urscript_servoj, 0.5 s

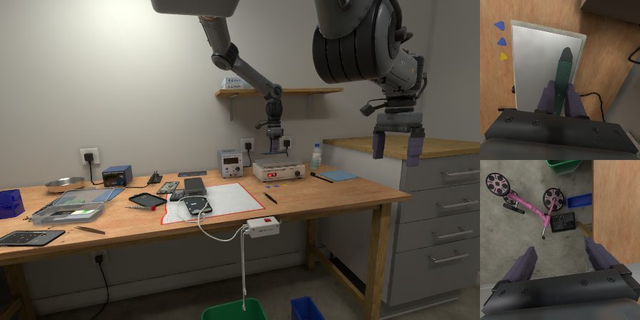R joints 25 -14 -26 64 -11 -93 41, 508 40 184, 0 0 -100, 0 100 0, 94. L joints 34 66 -62 63 -59 -9 78, 379 596 128, -1 3 -100, 2 100 3, 23. Torso joints 689. Base. Camera -37 -440 317, 22 95 -20, 97 -23 -4
servoj([0.4333, -0.2424, -0.4612, 1.1236, -0.1922, -1.6169, 0.7089]) # right
rq_move(0) # right
servoj([0.5863, 1.1511, -1.0751, 1.1054, -1.0254, -0.1486, 1.3693]) # left
rq_move(193) # left
set_torso([0.689])
set_base([0.000, 0.000, 0.0000])

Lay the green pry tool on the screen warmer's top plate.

servoj([0.4328, -0.2428, -0.4603, 1.1238, -0.1924, -1.6172, 0.7086]) # right
servoj([0.5962, 1.1323, -1.0781, 1.0755, -1.0278, -0.1482, 1.3560]) # left
rq_move(255) # left
